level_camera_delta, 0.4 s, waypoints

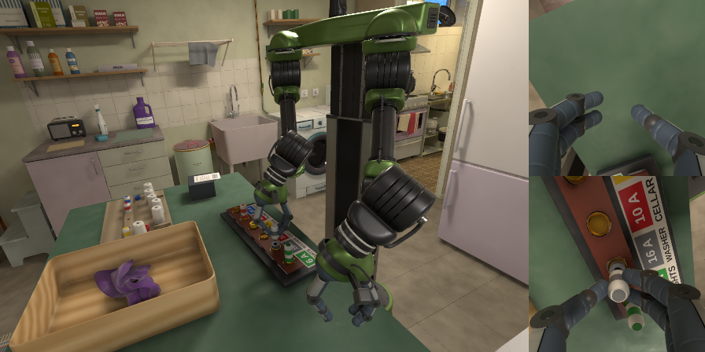R -5 430 653, 1 100 -1, 97 -1 23, 12, tips 0 -16 145, 12 14 146, -12 14 146. L 106 416 356, 0 100 0, -100 0 2, 30, tips 0 24 145, 12 -23 147, -12 -23 147. Base. Camera 529, -3 38 93, 100 7 0

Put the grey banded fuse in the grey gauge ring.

R500519500499500498488t500508498i500494498m500493497 L500500500500500500500t500500501i500500500m500500500 B500500500
